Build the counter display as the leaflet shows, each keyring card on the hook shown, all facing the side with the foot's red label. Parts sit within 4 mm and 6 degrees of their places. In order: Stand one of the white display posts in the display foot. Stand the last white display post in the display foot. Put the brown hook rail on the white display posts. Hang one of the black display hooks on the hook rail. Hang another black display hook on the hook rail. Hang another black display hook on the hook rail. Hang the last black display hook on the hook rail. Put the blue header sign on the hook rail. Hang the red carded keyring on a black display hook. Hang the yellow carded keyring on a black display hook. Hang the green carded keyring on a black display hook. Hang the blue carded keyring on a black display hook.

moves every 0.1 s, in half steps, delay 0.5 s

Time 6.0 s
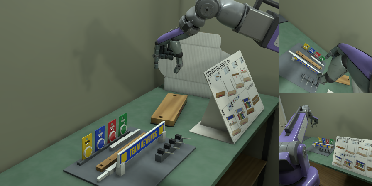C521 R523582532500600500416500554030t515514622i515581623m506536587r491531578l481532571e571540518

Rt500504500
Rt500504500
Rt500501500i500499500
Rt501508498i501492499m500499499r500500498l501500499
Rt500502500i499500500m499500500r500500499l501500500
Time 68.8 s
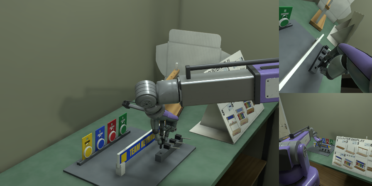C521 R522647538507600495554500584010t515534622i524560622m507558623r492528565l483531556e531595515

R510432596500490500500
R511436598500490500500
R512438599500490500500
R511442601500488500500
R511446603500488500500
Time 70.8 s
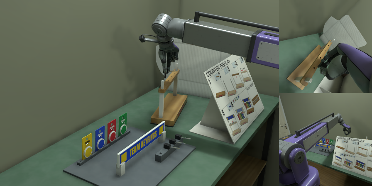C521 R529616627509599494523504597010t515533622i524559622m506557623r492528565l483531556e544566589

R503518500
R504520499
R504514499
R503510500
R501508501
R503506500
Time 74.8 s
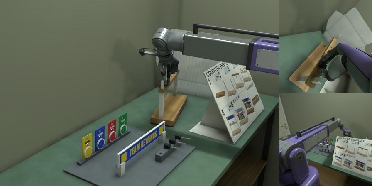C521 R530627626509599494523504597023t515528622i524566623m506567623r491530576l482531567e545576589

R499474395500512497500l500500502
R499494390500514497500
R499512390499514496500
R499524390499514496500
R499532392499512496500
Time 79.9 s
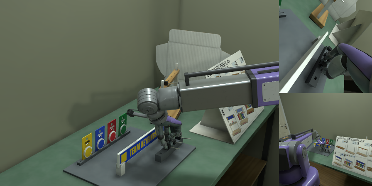C521 R527659547515598491554500584010t515535622i524561623m507560623r492531575l483531567e533604524

R501456501r500499496l500501498
R503454500
R503466500r500500496l500501498
hold
R501494501
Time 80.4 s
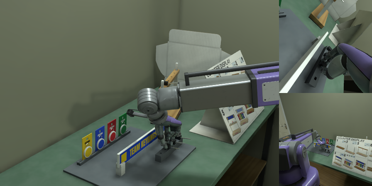C521 R527658547515598491554500584010t515535622i524561622m507559623r492529570l484530561e533604524

R501498501r500500497
hold
R503496500
R503480506
R503460511
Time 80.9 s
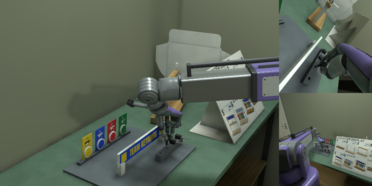C521 R527650547514599491554500584010t515535622i524561622m507559623r492529566l483531557e533596524

R504438533500496500500
R506424555500494500500
R508420578500492500500
R508426589500492500500
R508432595500490500500
R509436599500490500500
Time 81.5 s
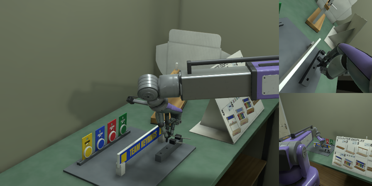C521 R527646548515598491554500584010t515535622i524561622m507559623r492528564l483531557e533593525

R509440602500490500500
R509444605501490501500
R509448605503488500500
R509450608501488499500
R509454608501490499500
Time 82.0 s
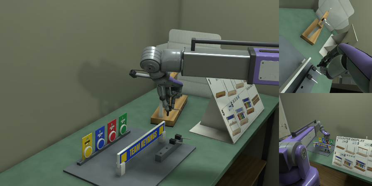C521 R529626569515598491547501588010t515535622i524561622m507559623r492528564l483531557e536575544

R509458610501490501500
R511468612501488501500
R511474615501488501500
R511488615501488501500
R509504613501488501500t500508497i500497499m499494497
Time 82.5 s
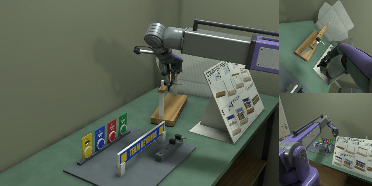C521 R531614593517598492539501592010t515535622i524561622m507559623r492528564l483531557e539566562

R509526602501488499500
R508544586501490499500
R506550552
R502544523
R501526504
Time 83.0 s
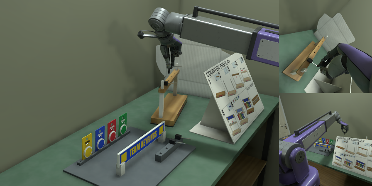C521 R533606622517598493530501595010t515535622i524561622m507559623r492528564l483531557e542559586

hold
hold
hold
R503508497
R503516497
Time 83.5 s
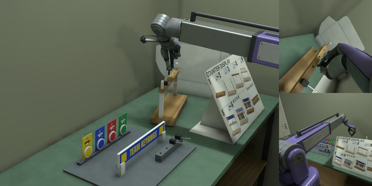C521 R534616640519598494524501597010t515535622i524561622m506559623r492528564l483531557e543567601

R501518499
R501514499
R503512500
R503510500
hold
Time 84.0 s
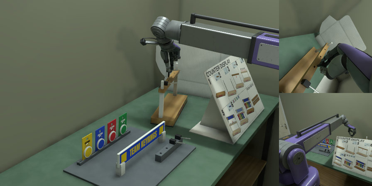C521 R534618640518598495524500597010t515535622i524561622m506559623r492528564l483531557e543569601

hold
hold
R503508500
R503520500
R503522500
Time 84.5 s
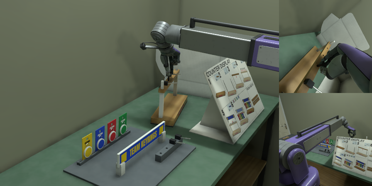C521 R534622640518598495524500597010t515535622i524561622m506559623r492528564l483531557e543573601

R501516499
R501508499
hold
hold
hold
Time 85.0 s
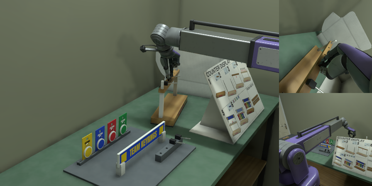C521 R534626640518598495524500597010t515535622i524561622m506559623r492528564l483531557e543576601

R503498500t500504499i500499500m500497499r500500499
Rt500501500i500499500m500500499r500500501
Rt500499500i500501500m500501500r499500500
Rr500500499
Rt500499500i500502500m500501500r500500499
Rt500499500m500501500
Rt500497500i500503500m500503500
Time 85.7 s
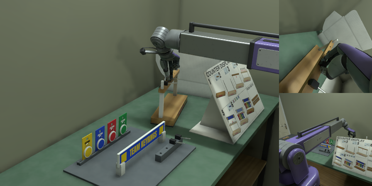C521 R534627640518598495524500597010t515535622i524561622m506559623r492528564l483531557e543577600

Rt500497500i500502500m500503500r500500502l500500502
Rt500497500i500502500m500504500r499501505
Rr499501505l500500508
Rl500499508
Rm500501500r500502505l500501509
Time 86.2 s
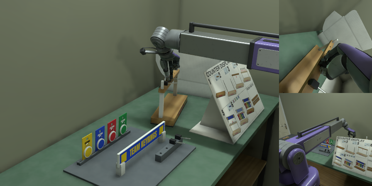C521 R534627640518598495524500597014t515533622i524563622m506561623r492528565l483531557e543577601

Rr500502505
Rr500501503l500502505
Rr500500502
R503494500t500499500i499502501m500501500r500500502l500501502
R503478500l500501502
